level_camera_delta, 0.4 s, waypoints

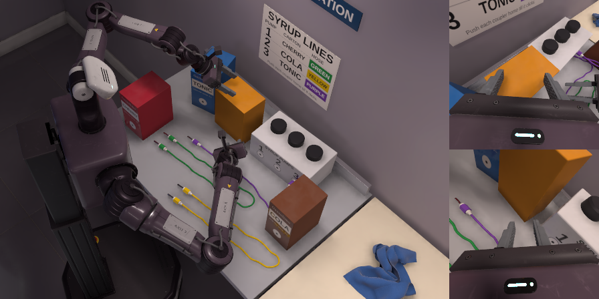R 70 1595 1166, 17 56 81, 93 -37 7, 34. L 62 1456 1336, 77 64 -4, -6 0 -100, 78. Base. Camera 1704, 2 81 58, 100 -2 0

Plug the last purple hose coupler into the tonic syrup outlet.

R461501525499486507500 L399490584500499500500 B500500500
